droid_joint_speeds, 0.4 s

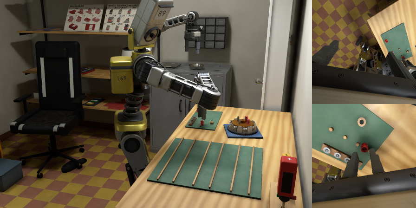R joints 68 31 -81 117 -108 96 -114, 345 -71 62, 0 1 -100, 32 -95 -1, 26. L joints 149 60 -124 99 -61 105 -125, 378 331 351, 0 0 -100, 35 -94 0, 110. Torso joints 468. Base. Camera -76 -1640 640, 11 95 -30, 99 -12 -1

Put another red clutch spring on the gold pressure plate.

[-0.08, 0.01, -0.08, -0.07, -0.12, -0.10, -0.06, 0.76, 0.00, 0.00, 0.00, 0.00, 0.00, 0.00, 0.00, 0.00, 0.000, 0.000, 0.000, 0.000]
